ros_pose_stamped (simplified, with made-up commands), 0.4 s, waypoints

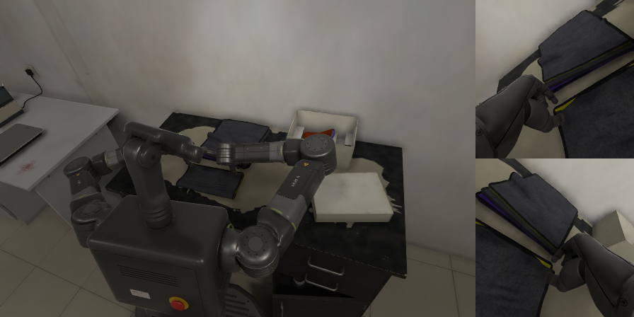R 517 -45 58, 2 4 -100, 99 -12 1, 12, tips 15 28 124, 15 65 126, 7 44 74, -10 40 66, -22 39 59. L 541 162 59, 2 -6 -100, -99 12 -2, 12, tips 15 -28 125, 15 -66 125, 6 -44 74, -10 -40 66, -21 -39 60. Base. Camera -209 -303 870, 68 23 -70, 22 -97 -10
right_pose: {position: {x: 0.5174, y: -0.0448, z: 0.0576}, orientation: {x: -0.747, y: -0.665, z: -0.021, w: 0.011}}
right_gripper: {position: 0.0116}
right_thumb: {thumb_x: 0.0149, thumb_y: 0.0280, thumb_z: 0.1239}
right_index: {index_x: 0.0151, index_y: 0.0653, index_z: 0.1258}
right_middle: {middle_x: 0.0065, middle_y: 0.0439, middle_z: 0.0738}
right_ring: {ring_x: -0.0101, ring_y: 0.0402, ring_z: 0.0659}
right_little: {little_x: -0.0217, little_y: 0.0387, little_z: 0.0592}
left_pose: {position: {x: 0.5412, y: 0.1619, z: 0.0593}, orientation: {x: 0.664, y: -0.747, z: 0.027, w: 0.013}}
left_gripper: {position: 0.0116}
left_thumb: {thumb_x: 0.0148, thumb_y: -0.0281, thumb_z: 0.1246}
left_index: {index_x: 0.0151, index_y: -0.0657, index_z: 0.1254}
left_middle: {middle_x: 0.0063, middle_y: -0.0436, middle_z: 0.0744}
left_ring: {ring_x: -0.0101, ring_y: -0.0401, ring_z: 0.0661}
left_little: {little_x: -0.0212, little_y: -0.0391, little_z: 0.0597}
base: {forward: 0.0000, left: 0.0000, turn_left: 0.000}

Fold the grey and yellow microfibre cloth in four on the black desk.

right_pose: {position: {x: 0.5186, y: -0.0323, z: 0.0579}, orientation: {x: -0.623, y: -0.782, z: -0.024, w: 0.021}}
right_gripper: {position: 0.0446}
right_thumb: {thumb_x: 0.0149, thumb_y: 0.0049, thumb_z: 0.1247}
right_index: {index_x: 0.0152, index_y: 0.0887, index_z: 0.1257}
right_middle: {middle_x: 0.0064, middle_y: 0.0438, middle_z: 0.0736}
right_little: {little_x: -0.0214, little_y: 0.0387, little_z: 0.0593}
left_pose: {position: {x: 0.5032, y: 0.1559, z: 0.0601}, orientation: {x: 0.517, y: -0.856, z: 0.011, w: -0.021}}
left_gripper: {position: 0.0444}
left_thumb: {thumb_x: 0.0147, thumb_y: -0.0049, thumb_z: 0.1248}
left_index: {index_x: 0.0152, index_y: -0.0888, index_z: 0.1255}
left_middle: {middle_x: 0.0063, middle_y: -0.0436, middle_z: 0.0738}
left_ring: {ring_x: -0.0102, ring_y: -0.0401, ring_z: 0.0659}
left_little: {little_x: -0.0208, little_y: -0.0391, little_z: 0.0599}
